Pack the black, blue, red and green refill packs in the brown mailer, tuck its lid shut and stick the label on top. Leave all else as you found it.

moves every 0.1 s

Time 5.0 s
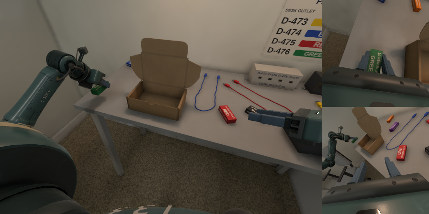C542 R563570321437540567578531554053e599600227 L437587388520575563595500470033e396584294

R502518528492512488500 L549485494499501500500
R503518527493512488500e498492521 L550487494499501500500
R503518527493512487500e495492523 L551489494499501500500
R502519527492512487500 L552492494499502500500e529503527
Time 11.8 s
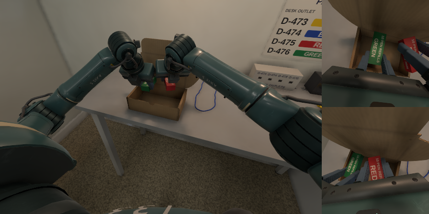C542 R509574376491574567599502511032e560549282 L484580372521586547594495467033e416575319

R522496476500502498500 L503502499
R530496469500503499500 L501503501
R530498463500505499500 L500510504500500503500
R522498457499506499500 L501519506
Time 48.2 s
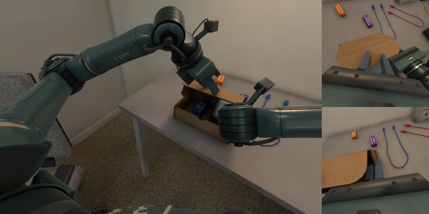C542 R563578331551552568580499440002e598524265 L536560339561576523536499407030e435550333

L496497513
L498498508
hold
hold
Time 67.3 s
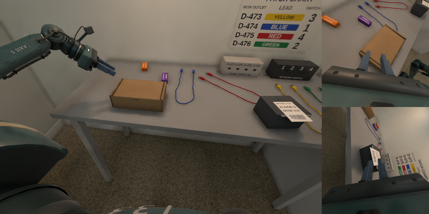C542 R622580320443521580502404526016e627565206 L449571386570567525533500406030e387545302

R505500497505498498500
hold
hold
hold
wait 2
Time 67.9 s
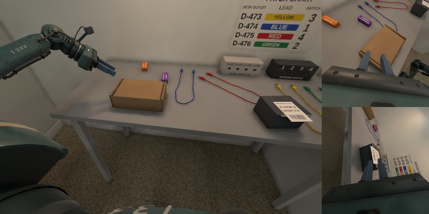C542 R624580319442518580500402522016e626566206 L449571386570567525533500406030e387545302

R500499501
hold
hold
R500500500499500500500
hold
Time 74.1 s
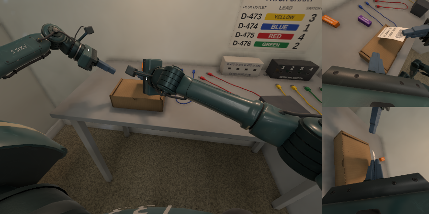C542 R479569375452535580505410542000e564554281 L449570386570567525533500406000e387544302

R484503506
hold
hold
hold
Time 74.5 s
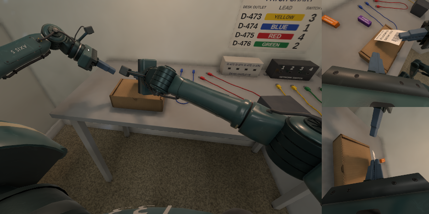C542 R477569376453535581505409542000e558554282 L449570386570567525533500406000e387544302

hold
R501508502500501500500 L510503501
R502516503 L522507502
R501517501 L533511504
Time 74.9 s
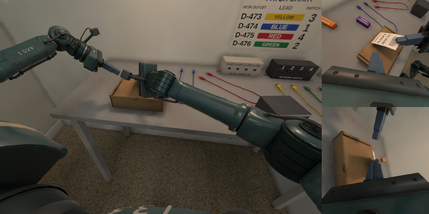C542 R477574376453535581505410542000e558556282 L455572386570567525533500406000e388545304

R501514498 L538512505
R500511496 L540512505e515508517
R499511495 L539512504500501500500e516506517
R499510495 L532510504
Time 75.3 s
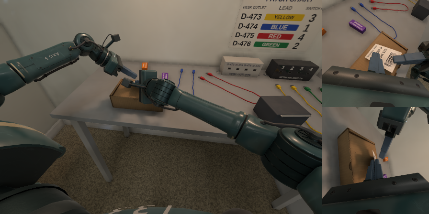C542 R477579375453535581505409542000e558560281 L472578389570567524532500405000e395549311

R500510495500501501500 L523510503
R499509496 L513511502
R499509497500500500500 L507515500
R500506499 L502514500
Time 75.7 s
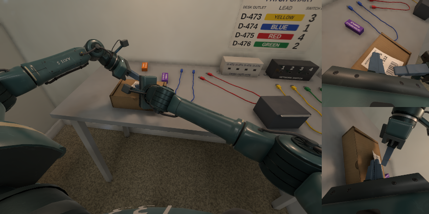C542 R477583373454535581506409542000e559564280 L477583390570567524532500405000e398551314

L500512499
L500509500
R500500500 L500508500
L500507500
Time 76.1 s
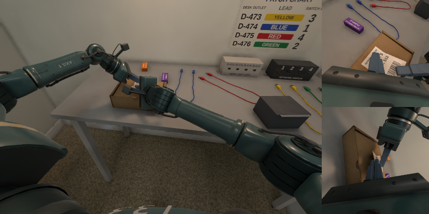C542 R477583373454535581506409542000e559564280 L477585390571566524532500405000e398552314

hold
hold
R500500500500500500513
hold
hold
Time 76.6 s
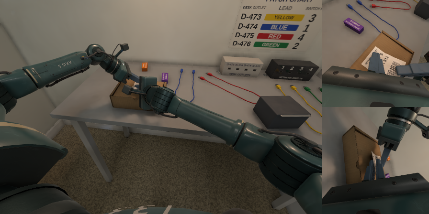C542 R477583373454535581506409542006e559564280 L477585390571566525532500405000e398552314

hold
hold
hold
hold
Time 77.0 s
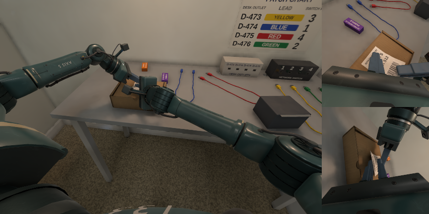C542 R477583373454535581506409542013e559564280 L477585390571566525532500405000e398552314

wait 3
R500501501
hold
hold
R505497492e512498499
R510494484
R513493484498501502500
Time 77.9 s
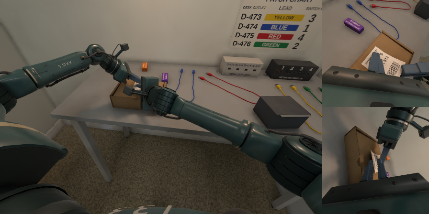C542 R478582371454535582506409542013e563564279 L477585390571566525532500405000e398552314

R512493488496503504500 L499507499
R512494493493505506500 L498507495
R513495497490506508500 L498506490
R515494499489507510500 L498506488
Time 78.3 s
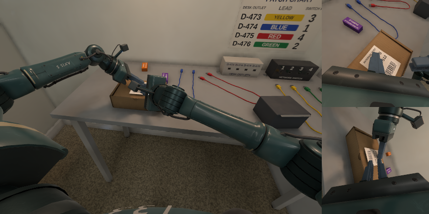C542 R484579366456539581516415550013e569565278 L477586388571566525532500405000e396552313

R516494499488507511500 L498506488
R516494499487508511500 L497506487
R515494499487508511500 L497507487
R515494500488508511500 L497507488
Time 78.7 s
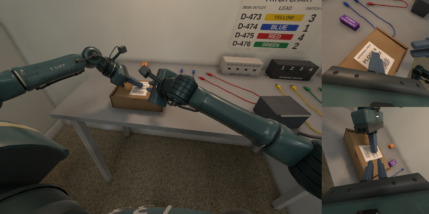C542 R491576365458546578536429561013e572564277 L476586383571566525532501405000e393550310

R515494500488508511500 L498506488
R515494499487508511500 L498506488
R515494499487507510500 L497506488
R515494499488507510500 L497506488
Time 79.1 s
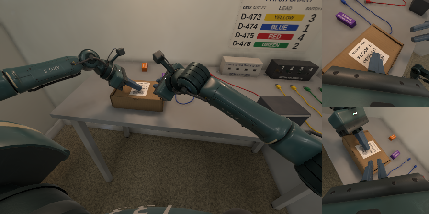C542 R497573364458553574553449567013e575564277 L476586378571566525532501405000e390549307

R514495499489507510500 L497506488
R510496499491506508500 L498506487
R507498500494504505500 L498506488
R504499500 L498505493
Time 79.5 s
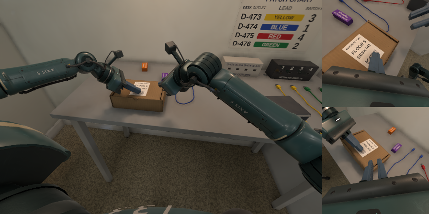C542 R502571364458557570564465568013e576564276 L475586373571566525532501405000e388547303

R502500501499501501500
hold
L500505499
R499501500500500500527 L500503499499500501540
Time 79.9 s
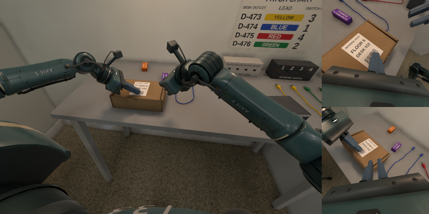C542 R503571364458558570565466568013e577564276 L475586373571566525532501405000e387547303

L499494500
L497483501
L492477504
L485478507
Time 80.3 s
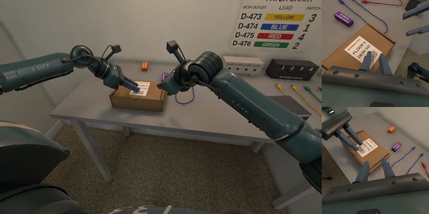C542 R502571363458558570565466568040e577564276 L473580373570567524532500405028e387546302

L475479512
L466478516
L461477517
L461477517
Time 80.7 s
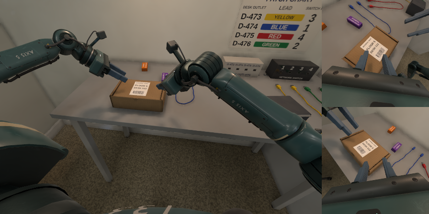C542 R502571363458558570565466568040e577564276 L460571378570567524532500405040e386544300

L468481514
L478486510
L489493505
hold
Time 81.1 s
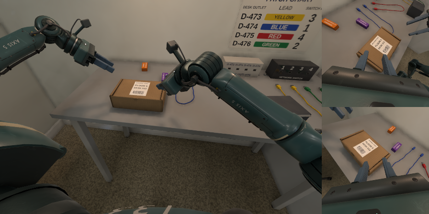C542 R502571363458558570565466568040e577564276 L449565382570567524532499405040e386543301

L500500500
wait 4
R500499500
hold
hold
